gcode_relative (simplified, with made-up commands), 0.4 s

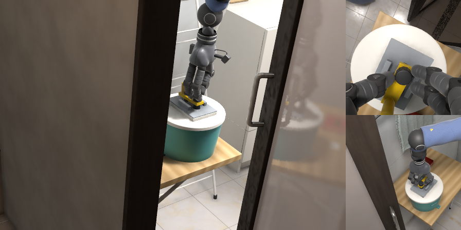R 775 -271 225, 1 0 -100, 83 55 0, 25, tips 0 -25 176, 15 21 178, -15 22 178. Base. Camera 1647 1129 1083, -42 -75 -50, -89 44 10

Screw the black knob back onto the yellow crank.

G91 G1 X0.1 Y-1.2 Z0.7 A-0.1 B0.4 C41.0 S27.2
M100 (thumb) 0.0 -1.0 0.5
M100 (index) 0.0 1.4 0.0
